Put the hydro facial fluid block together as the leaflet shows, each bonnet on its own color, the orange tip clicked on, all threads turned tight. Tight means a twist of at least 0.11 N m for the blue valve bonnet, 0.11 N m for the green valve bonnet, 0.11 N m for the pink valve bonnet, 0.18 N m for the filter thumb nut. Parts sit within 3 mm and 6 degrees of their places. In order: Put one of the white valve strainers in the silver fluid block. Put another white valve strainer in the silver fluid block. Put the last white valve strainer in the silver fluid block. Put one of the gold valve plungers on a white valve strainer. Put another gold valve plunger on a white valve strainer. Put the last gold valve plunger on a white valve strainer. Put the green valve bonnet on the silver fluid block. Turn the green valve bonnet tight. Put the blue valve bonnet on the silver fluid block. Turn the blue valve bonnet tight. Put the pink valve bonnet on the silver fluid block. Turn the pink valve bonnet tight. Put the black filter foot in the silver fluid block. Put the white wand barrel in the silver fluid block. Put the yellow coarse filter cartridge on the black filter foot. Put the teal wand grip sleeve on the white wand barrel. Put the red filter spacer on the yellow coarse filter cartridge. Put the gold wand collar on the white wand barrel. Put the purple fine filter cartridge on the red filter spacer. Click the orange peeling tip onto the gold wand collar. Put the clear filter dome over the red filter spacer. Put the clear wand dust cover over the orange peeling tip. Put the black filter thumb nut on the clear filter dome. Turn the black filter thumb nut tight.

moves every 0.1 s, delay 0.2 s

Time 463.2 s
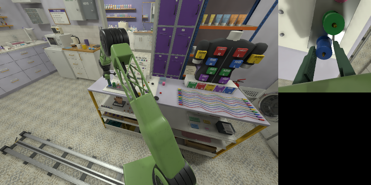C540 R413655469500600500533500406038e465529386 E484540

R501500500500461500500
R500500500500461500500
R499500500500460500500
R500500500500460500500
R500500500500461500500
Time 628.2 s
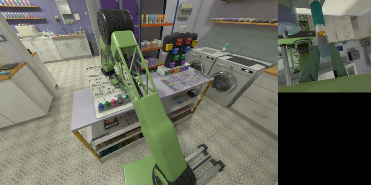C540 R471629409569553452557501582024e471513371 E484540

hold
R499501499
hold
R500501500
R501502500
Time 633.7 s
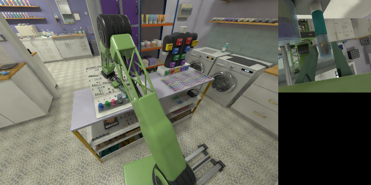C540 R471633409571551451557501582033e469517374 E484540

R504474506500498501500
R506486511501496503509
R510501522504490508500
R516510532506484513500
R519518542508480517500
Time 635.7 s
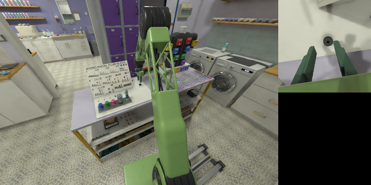C540 R498649473501600500450500587042e513510385 E484540

R501514502
R500507500
hold
hold
hold
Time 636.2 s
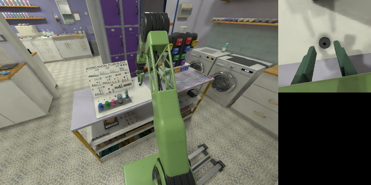C540 R500656476500600500449500586042e514515390 E484540

R500503500
R500508500
R500513500
R500516500
R500514500
R500510500
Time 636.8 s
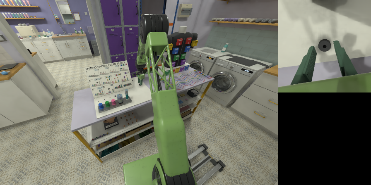C540 R500660476500600500450500586042e514516392 E484540

R500504500
R500501500500500500483
R500500500
hold
hold
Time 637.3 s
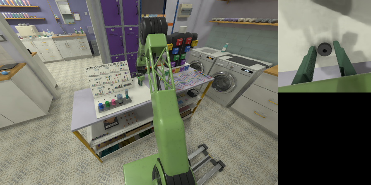C540 R500664476500600500450500586036e514519394 E484540

R500499500
R500494500
R500486500
R500472500
R500461500
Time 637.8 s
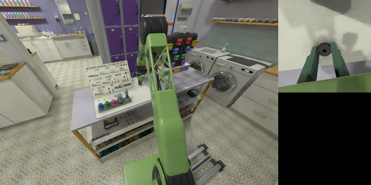C540 R500662476500600500450500586028e514518394 E484540

R500453499
R500450499
R498453496
R495461491499498500500
R487474482499491500500
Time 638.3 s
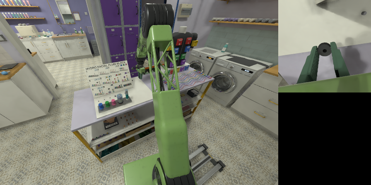C540 R500638475500600501450500586028e515508383 E484540

R481486471500483500500
R476495462500478500500
R473499457500477500500
R471500456500477500500
R471500455500477500500
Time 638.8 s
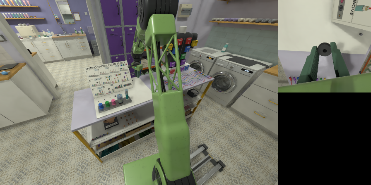C540 R490628460500600500428500569028e513499370 E484540

R471500456499478500500
R471500456499478500500
R472500456499477500500
R472499456500477500500
R471500456500477500500
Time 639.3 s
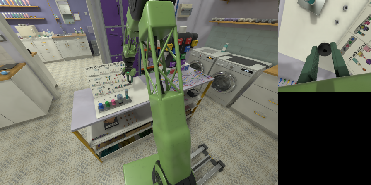C540 R474628436500600500405500532028e505490354 E484540

R471500456499478501500
R475500461499481501500
R480500468500483500500
R486500478500485500500
R491502487499487500500
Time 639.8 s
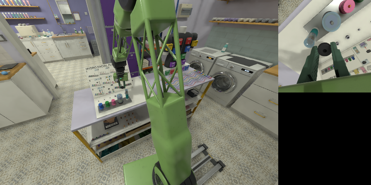C540 R459628413500600501400500492028e499485340 E484540

R492506488
R491512487499498500500
R494514491
R497513496
R499508499
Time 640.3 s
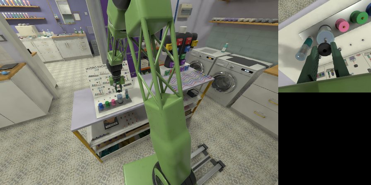C540 R453632405500600500403500476028e496484337 E484540

R500503500
hold
hold
R500503499
R500505499
R500505500
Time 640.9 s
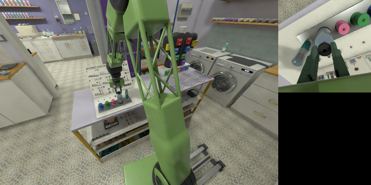C540 R453635404500600500403500476028e494485338 E484540

R500503500
R500502500
hold
R500501499
hold
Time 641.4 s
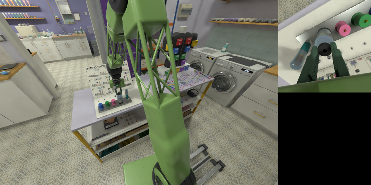C540 R453637404500600500403500476028e493486339 E484540

R501501499
R501502500
R500502500500500500500
R500503500
hold
hold
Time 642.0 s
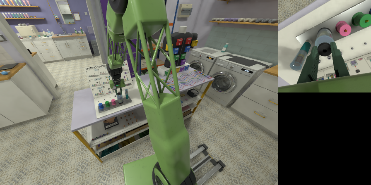C540 R453638404500600500403500476027e493486340 E484540

hold
R499503500
R499505500500503500500
R500504500500517500500
R500502499500531500500
R500502499500538500500
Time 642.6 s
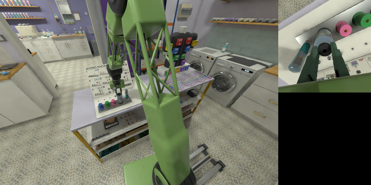C540 R453639404500600500402500478028e492487340 E484540

R500502499500540500500
R500502499500540500500
R500502499500540501500
R500502499499540501500
R500502499499540500500
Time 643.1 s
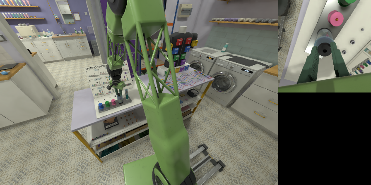C540 R453639404500600501411500545027e492487340 E484540

R500501499499540500500
R500501499500540500500
R500501499500540500500
R501501499499539500500
R501501499499539500500
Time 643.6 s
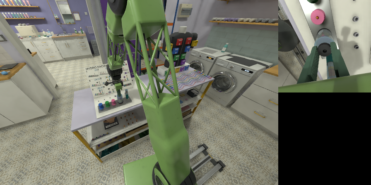C540 R453639404500600501466499594027e492487340 E484540

R501501499499540500500
R500501498499540500500
R500501498500540500500
R501501498500540500500
R501501498499540501500
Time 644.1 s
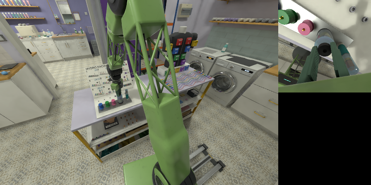C540 R453639404500600500540500592027e492487341 E484540

R501501498499540501500
R500501498499540500500
R500501498499540500500
R500501498499540500500
R500501498499540500500
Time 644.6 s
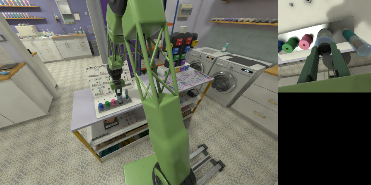C540 R453639404500600501592500539027e492487341 E484540

R500501498499540500500
R500501498499539501500
R500501498500539501500
R500501498500540500500
R500501498499540500500
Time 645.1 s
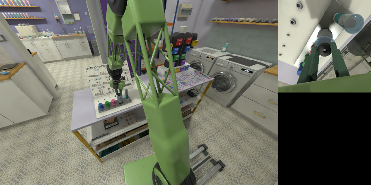C540 R453639404500600500594500465027e492487341 E484540

R499501498499540501500
R499501498499540501500
R500501498499540500500
R500500498500540500500
R499500498500540500500
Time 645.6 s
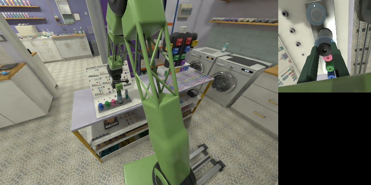C540 R453639404500600500544500410027e492487341 E484540

R499500498499540500500
R499500498499540501500
R499500499500539501500
R500500499500539500500
R499500499499534500500
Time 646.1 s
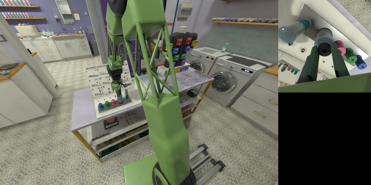C540 R453639404500600500470500405027e492487341 E484540

R499500499499518500500
R499500499500505500500
hold
hold
R500500499500500500509
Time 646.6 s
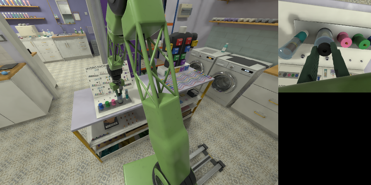C540 R453639404500600500431500428027e492487341 E484540

hold
hold
hold
R500500500500494500500
R500500500500478500500
